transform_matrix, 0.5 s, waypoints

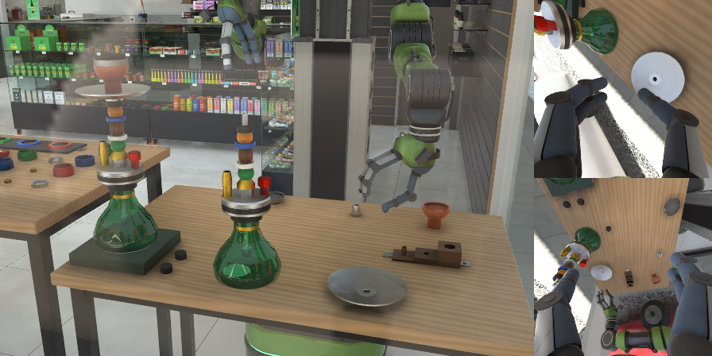R 466 -121 1142, 2 17 -98, -100 9 0, 126, tips 0 -72 145, 12 71 146, -12 71 147. L 644 229 898, 28 -58 -77, -30 71 -64, 42, tips 0 30 145, 12 -29 146, -12 -29 147. Base. Camera 1701 315 1277, -91 -27 -31, -29 96 0
right matrix: -0.091 -0.996 0.017 0.466 -0.981 0.092 0.173 -0.121 -0.174 -0.001 -0.985 1.142; gripper: 0.126; thumb: 0.000 -0.072 0.145; index: 0.012 0.071 0.146; middle: -0.012 0.071 0.147
left matrix: -0.912 -0.299 0.282 0.644 -0.410 0.706 -0.578 0.229 -0.026 -0.642 -0.766 0.898; gripper: 0.042; thumb: 0.000 0.030 0.145; index: 0.012 -0.029 0.146; middle: -0.012 -0.029 0.147
base: 0.000 0.000 0.000

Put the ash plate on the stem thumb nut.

right matrix: -0.091 -0.996 0.016 0.466 -0.981 0.092 0.173 -0.121 -0.173 0.000 -0.985 1.142
left matrix: -0.708 -0.499 0.500 0.637 -0.706 0.501 -0.500 0.272 -0.001 -0.707 -0.707 0.865; index: 0.012 -0.030 0.146; middle: -0.012 -0.030 0.146
